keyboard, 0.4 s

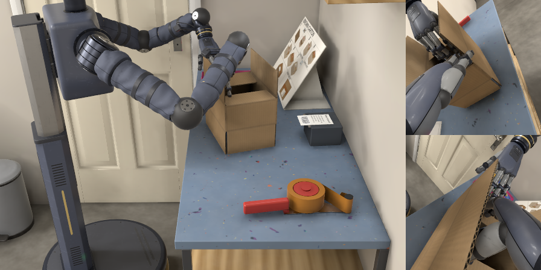R 51 692 1586, 0 100 0, -26 0 96, 96, tips 15 -6 125, 21 106 124, 4 106 125, -13 107 122, -28 103 103. L -12 712 1775, 1 100 -3, -27 4 96, 28, tips 55 -104 74, 26 -143 97, 3 -152 103, -18 -145 97, -39 -123 85. Base. Camera 889, -2 49 87, 100 4 0

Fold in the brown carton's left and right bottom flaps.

R> f1 k1 thumb 1 -5 -1 L> d15 r52 w18 k6 q11 l4 index 1 0 0 middle 2 -1 -1
